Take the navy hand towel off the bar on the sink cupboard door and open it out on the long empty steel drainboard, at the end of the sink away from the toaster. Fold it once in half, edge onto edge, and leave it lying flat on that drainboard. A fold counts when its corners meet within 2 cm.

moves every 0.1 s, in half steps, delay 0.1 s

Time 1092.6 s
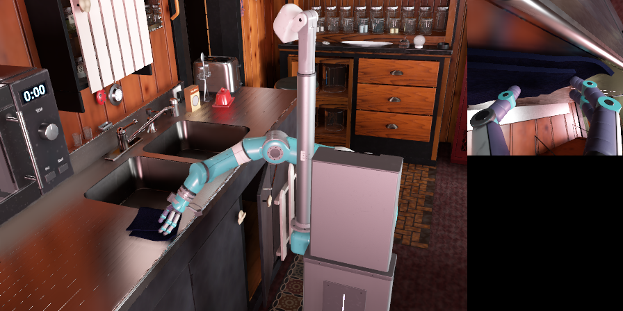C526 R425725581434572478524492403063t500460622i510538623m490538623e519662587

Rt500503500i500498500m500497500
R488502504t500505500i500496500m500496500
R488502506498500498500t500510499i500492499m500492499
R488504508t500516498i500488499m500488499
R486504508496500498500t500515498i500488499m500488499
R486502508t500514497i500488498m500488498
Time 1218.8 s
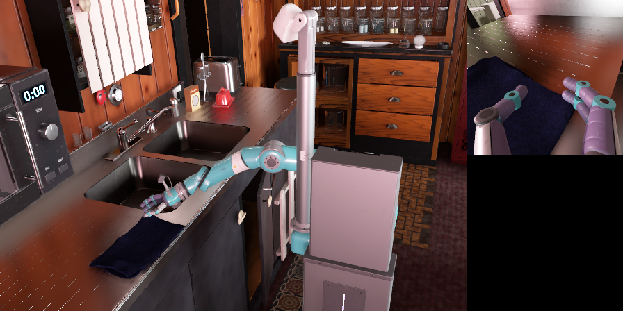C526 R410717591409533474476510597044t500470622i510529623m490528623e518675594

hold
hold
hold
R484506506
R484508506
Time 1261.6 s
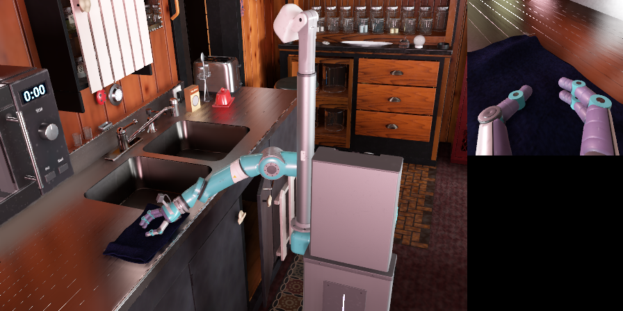C526 R410726576415542469459483590030t500478621i510522622m490523622e516679588

R468504493t500500501
hold
R476504501
R478504503500500500500
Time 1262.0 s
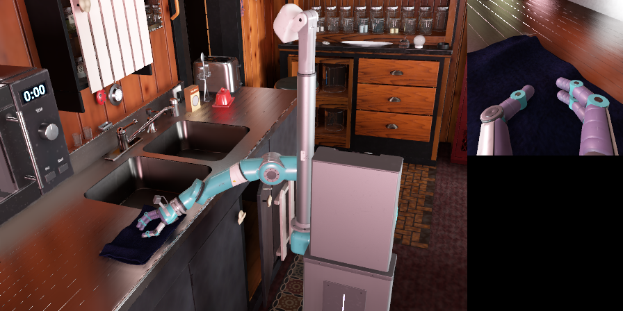C526 R409726575414542469460483590028t500479621i510520622m490522622e516682587

hold
Ri500500501
Rt500499501m500500501
R480498503
R482488504
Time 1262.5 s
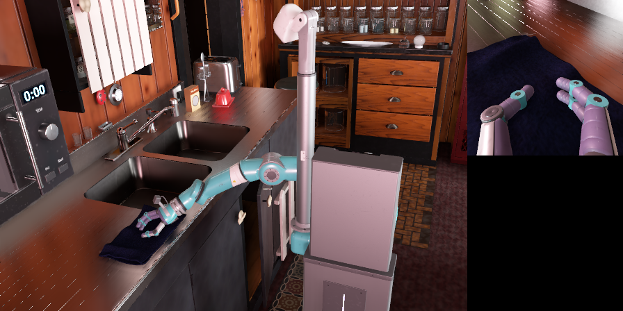C526 R409726575414542470460483590029t500478622i510521623m490522623e516681587

R488480506i500499500m500499500
R496476510500498500500t500501500
R512480518500496500500t500495500i500506500m500505500
R527490527500494498500
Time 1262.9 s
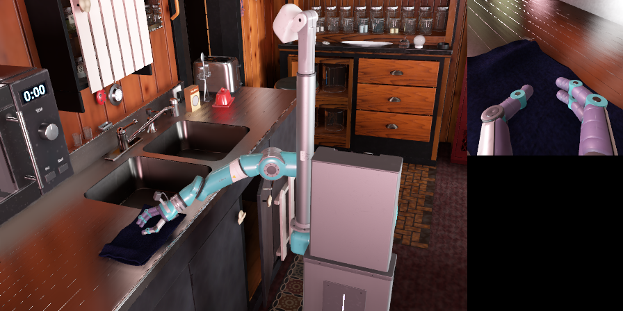C526 R411721576414541469459482590029t500478622i510520623m490521623e517673588

R537498529500494498500i500506500
R537502529498494498500
R525510521500494500500
R512518514500496500500
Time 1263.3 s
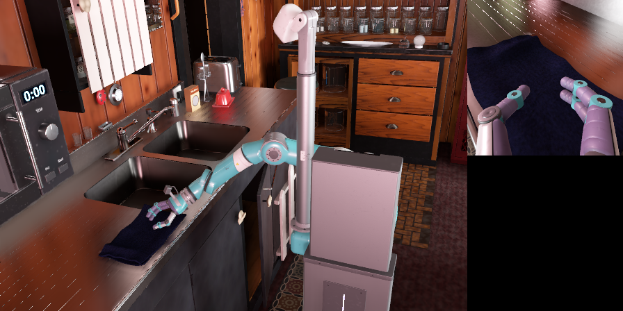C526 R420720581416542466456483588039t500473622i510526623m490526623e520664592

R500524508
R494524504
R492522504
R492516504
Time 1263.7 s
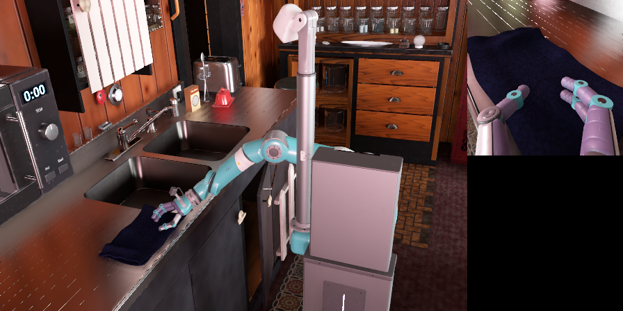C526 R422725582416542465455483588040t500473622i510527623m490526623e519666593

R492510504
hold
hold
R488506500m500501500
R484506498
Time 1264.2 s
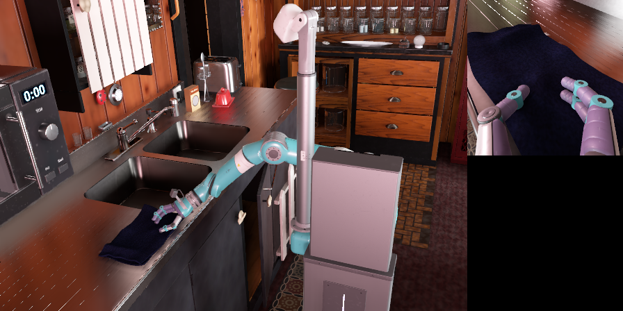C526 R422725582416542465455483588040t500473622i510527623m490526623e519666593

R480506493t500499500
R476506491
R472506489
R470504487
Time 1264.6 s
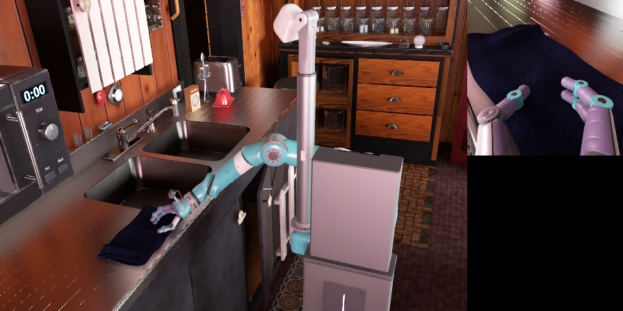C526 R420726581416542465455483588040t500473622i510527623m490527623e518669592

R472506489t500498500
R472506491500502500500
R474506491
R476506493
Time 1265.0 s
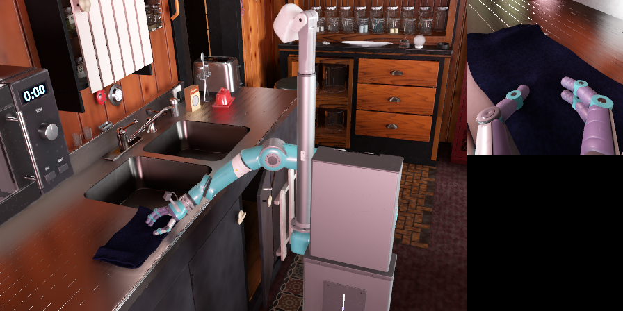C526 R417725578416541466456483588041t500472622i510527623m490527623e517672590

Rm500499500
hold
hold
R484506500m500499499
R480506497
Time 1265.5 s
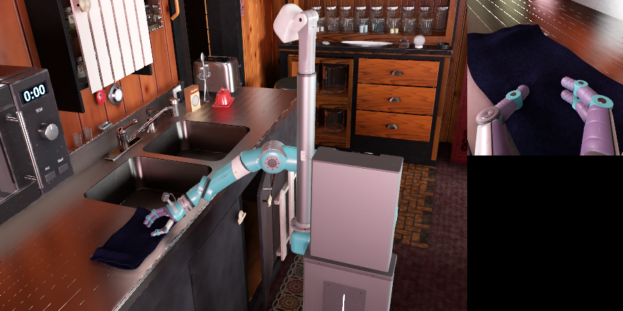C526 R416726577416541466456483588041t500472622i510527623m490527623e517673589

R474506493
R472506491
R470504491500502500500
R468504489m500500501
